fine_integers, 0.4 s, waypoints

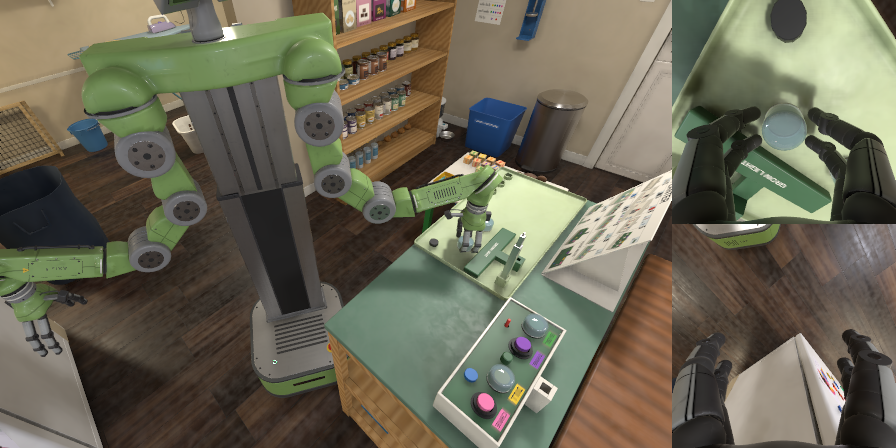R 189 -583 107, 0 0 -100, 100 -10 0, 126, tips 18 -74 147, 18 74 147, -18 74 147, -18 -74 147. L 159 637 28, 0 0 -100, -94 35 0, 52, tips 19 34 146, 18 -34 146, -18 -34 147, -18 34 146. Base. Camera 801 99 853, -72 11 -69, 22 97 -8
18850,-58305,10652,23293,21079,51,12610,1842,-7385,14667,1842,7366,14673,-1842,7367,14672,-1842,-7367,14672,15941,63696,2756,17944,-25778,38,5173,1892,3369,14592,1842,-3403,14619,-1842,-3433,14653,-1842,3429,14645,0,0,0

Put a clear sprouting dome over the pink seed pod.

18869,-58379,10598,23209,21214,32,12610,1842,-7381,14669,1842,7362,14675,-1842,7362,14675,-1842,-7362,14675,15931,63680,2770,17979,-25738,38,3238,1892,2417,14594,1842,-2415,14621,-1842,-2435,14655,-1842,2442,14647,17,-31,-2
